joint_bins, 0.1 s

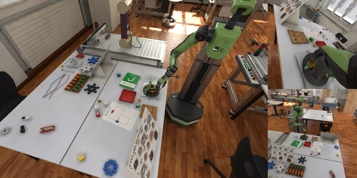R joints -17 31 116 -72 54, 392 -345 812, 2 0 -100, 80 -60 2, 41, tips 16 26 124, 27 82 126, 7 82 128, -10 40 66. Torso joints 746. Base. Camera 1353 -205 1789, -61 -28 -74, -45 89 3

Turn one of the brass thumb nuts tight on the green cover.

136 127 121 124 130 72 128 128 128 128 126 128 127 125 127 128 128 128 128 128 128 128
